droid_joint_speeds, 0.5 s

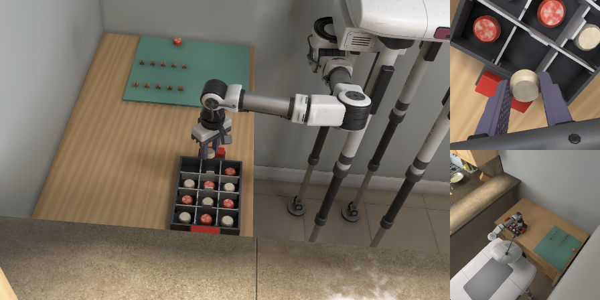R joints -96 103 88 105 76 88 -142, 597 331 88, 0 0 -100, 73 68 0, 31. Torso joints 597. Base. Camera 602 1287 1140, -4 -68 -74, -100 -3 8

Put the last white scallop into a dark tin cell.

[-0.03, -0.02, 0.04, -0.02, 0.04, -0.03, 0.02, 0.73, 0.000, 0.000, 0.000, 0.000]
